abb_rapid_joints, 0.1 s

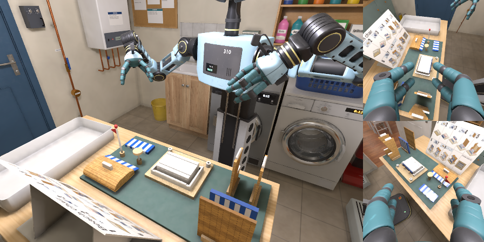R joints 6 49 26 129 -83 96 -116, 400 -251 321, 35 66 -67, 88 -47 0, 112, tips 19 -66 131, 19 66 131, -19 66 131, -19 -66 131. L joints 87 96 -62 124 -51 69 -121, 401 248 401, 35 -65 -67, -88 -47 0, 35, tips 18 26 131, 19 -26 131, -19 -26 131, -19 26 131. Torso joints 784. Base. Camera 871 502 600, -61 -61 -50, -70 71 0
T_ROB_R: MoveAbsJ [5.7,48.8,25.6,128.9,-82.7,96.1,-116.4], vmax, fine, tool0;
T_ROB_R: g_MoveTo 111.7;
T_ROB_R: Set_thumb [18.6,-65.9,131.2];
T_ROB_R: Set_index [18.6,65.7,131.2];
T_ROB_R: Set_middle [-18.6,65.7,131.2];
T_ROB_R: Set_ring [-18.6,-65.7,131.2];
T_ROB_L: MoveAbsJ [87.4,96.3,-62.1,124.0,-50.5,69.2,-121.4], vmax, fine, tool0;
T_ROB_L: g_MoveTo 35.4;
T_ROB_L: Set_thumb [18.4,25.8,130.9];
T_ROB_L: Set_index [18.6,-25.8,130.8];
T_ROB_L: Set_middle [-18.6,-25.9,130.9];
T_ROB_L: Set_ring [-18.6,25.8,130.9];
Set_torso [783.7];
Set_base [0.0,0.0,0.0];

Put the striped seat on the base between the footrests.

T_ROB_R: MoveAbsJ [5.3,48.5,25.3,128.9,-83.2,95.8,-116.8], vmax, fine, tool0;
T_ROB_L: MoveAbsJ [86.5,96.4,-61.7,124.1,-50.6,68.7,-121.7], vmax, fine, tool0;
T_ROB_L: g_MoveTo 35.7;
T_ROB_L: Set_thumb [18.4,26.0,130.9];
T_ROB_L: Set_index [18.6,-25.6,130.8];
T_ROB_L: Set_middle [-18.6,-25.6,131.0];
T_ROB_L: Set_ring [-18.6,26.0,130.9];
Set_torso [763.4];
Set_base [0.1,0.0,0.0];
